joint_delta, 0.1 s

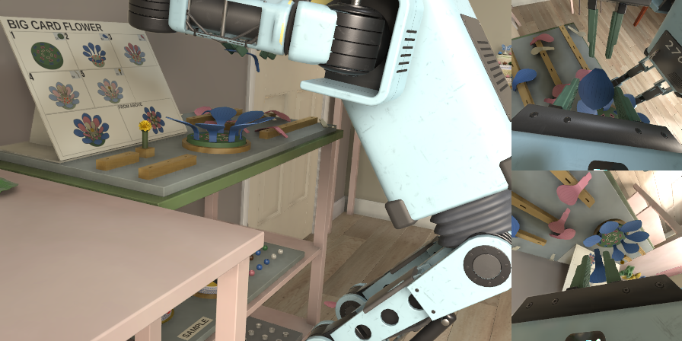R joints 136 55 -78 133 103 -73 -156, 403 -124 1029, 24 45 -86, -85 52 3, 24. L joints 129 18 -82 83 -44 79 -64, 454 -54 1036, -44 -56 -70, -77 64 -2, 62. Torso joints 345. Base. Camera -219 1121 1085, 44 -86 -25, -88 -47 5

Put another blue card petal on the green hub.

R509509512498520489493500 L496507498488489532463497 B500500500
